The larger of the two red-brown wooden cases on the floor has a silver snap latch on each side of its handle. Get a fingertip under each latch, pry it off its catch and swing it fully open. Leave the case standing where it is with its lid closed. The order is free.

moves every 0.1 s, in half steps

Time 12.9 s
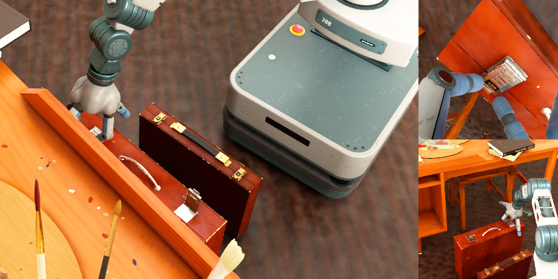C552 R463774462478595476574500433023t500479658i624500638m500521658r376500638e522661502

Rt500505500m500495500
Rt500505500m500495500
Rt500505500m500494500
Rt500501499m500498499
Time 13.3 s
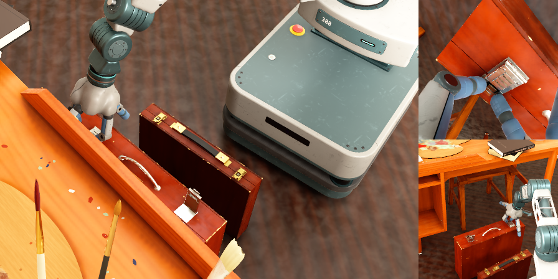C552 R463775462478594475574500433015t500483658i624500638m500518658r376500638e522662502

Rt500512493i498500502m500482490r503500502
Rt500523485i495500505m500466476r506500505
Rt500531479i493500506m500457465r507500506
Ri493500506r507500505
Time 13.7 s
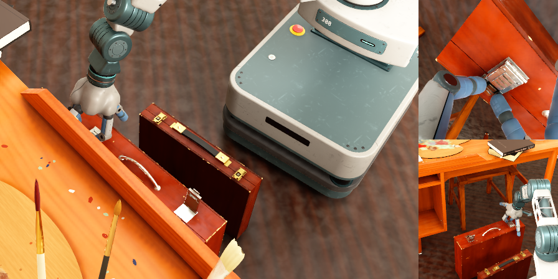C552 R463775462478594475574500433015t500483658i619500643m500517658r381500643e522662502

Ri493500505r507500505
R501502502i493500505r507500505
R501498502498500501500i493500505r507500505
R501494502496500505500i493500505r507500505
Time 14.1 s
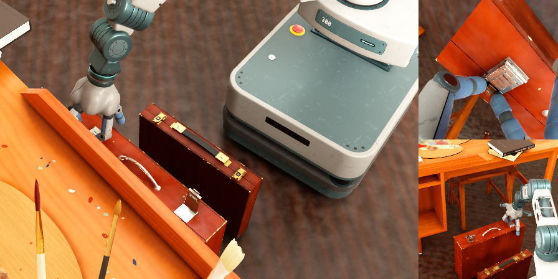C552 R463775462478594475574500433015t500483658i612500648m500517658r389500648e521662502

R502492503494500506500i493500505r507500504
R503486505489500509500i494500504r507500504
R507482507486500514500i498500501r508500504
R508478509481500518500
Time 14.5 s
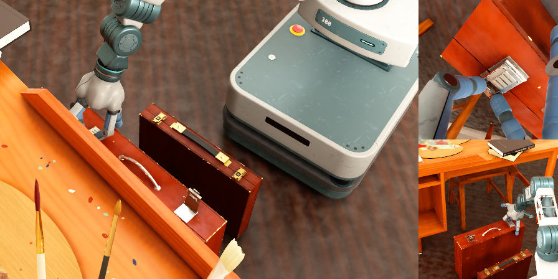C552 R463772463470589467574500433015t500483658i605500653m500517658r398500653e522658505

R509480511479500519500r506500503
R509484511481500518500t500527482i502500499m500461469r501500501
R508488509487500513500t500511491i509500494m500479485r490500495
R504492507493498507500t500492498i512500491m500504497r484500490
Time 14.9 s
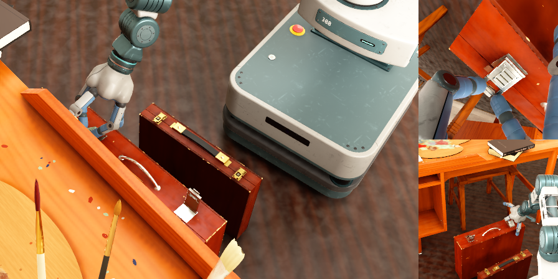C552 R465769465461581457574500433015t500483657i608500651m500517658r399500654e521654510

R502496503t500485501m500514500r482500488
R499498503498500501500t500484502i511500491m500517501r484500488
Rt500491502i508500493m500513502r488500491
Ri506500495m500505500
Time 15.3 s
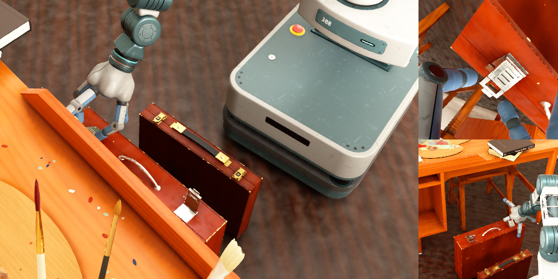C552 R465769465459579455574500433046t500468658i622500640m500532657r377500639e521654512

R502502499502500499500m500500501
R496512493507500493500m500499500
R489522488513500487500
R489528483519500482500
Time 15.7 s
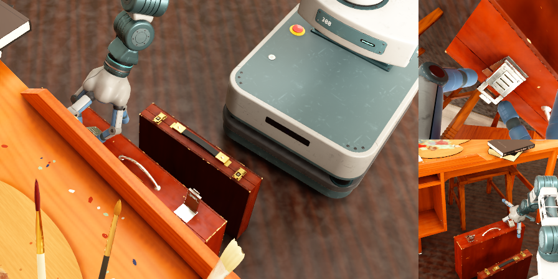C552 R464772463465585460574500433045t500468658i624500638m500532658r376500638e521656509

R491524482523500480500
R501514483521500481500
R510502486519500485500
R517488493514500488500
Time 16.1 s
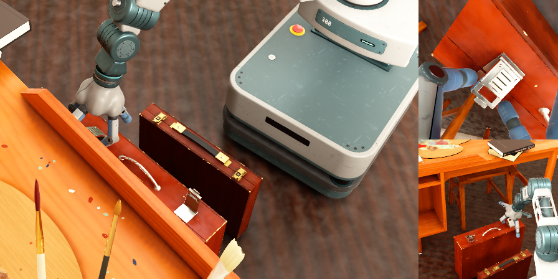C552 R464775461475593472575500433045t500468658i624500638m500532657r376500638e522660502

R514478503509500492500
R513474513505500497500t500501500
R514474514
R518478517
